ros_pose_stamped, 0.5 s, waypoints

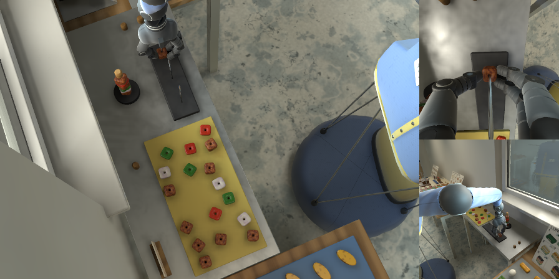R 761 -349 44, 1 -1 -100, -99 -13 0, 24, tips 0 -24 176, 15 24 178, -15 22 178. Base. Camera 717 325 1342, -4 -28 -96, -99 15 0
pose: {position: {x: 0.7611, y: -0.3491, z: 0.0436}, orientation: {x: 0.752, y: -0.659, z: 0.004, w: 0.000}}
gripper: {position: 0.0242}
thumb: {thumb_x: 0.0000, thumb_y: -0.0239, thumb_z: 0.1764}
index: {index_x: 0.0152, index_y: 0.0240, index_z: 0.1782}
middle: {middle_x: -0.0152, middle_y: 0.0217, middle_z: 0.1778}
base: {forward: 0.0000, left: 0.0000, turn_left: 0.000}

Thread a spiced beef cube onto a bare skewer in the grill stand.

pose: {position: {x: 0.7613, y: -0.3490, z: 0.0443}, orientation: {x: 0.752, y: -0.659, z: 0.004, w: 0.000}}
gripper: {position: 0.0285}
thumb: {thumb_x: 0.0000, thumb_y: -0.0269, thumb_z: 0.1764}
index: {index_x: 0.0152, index_y: 0.0266, index_z: 0.1782}
middle: {middle_x: -0.0152, middle_y: 0.0243, middle_z: 0.1778}
base: {forward: -0.0002, left: 0.0001, turn_left: 0.000}
